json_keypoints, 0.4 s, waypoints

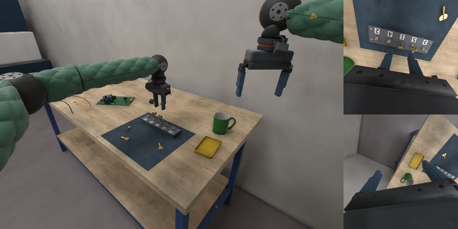R 644 -271 324, 0 0 -100, 0 100 0, 110. L 947 52 130, 0 0 -100, 67 75 0, 40. Camera 155 -3 518, 87 -1 -48, -1 -100 0
{"right": {"points": [644.4, -270.9, 444.1, 644.2, -335.8, 324.1, 644.2, -205.8, 324.2]}, "left": {"points": [947.2, 52.6, 249.7, 967.1, 74.4, 129.6, 927.4, 29.9, 129.7]}}

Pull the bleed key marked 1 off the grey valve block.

{"right": {"points": [644.0, -271.3, 444.1, 643.9, -336.3, 324.1, 643.9, -206.3, 324.1]}, "left": {"points": [947.9, 51.6, 193.2, 967.7, 73.3, 73.1, 928.0, 28.9, 73.3]}}
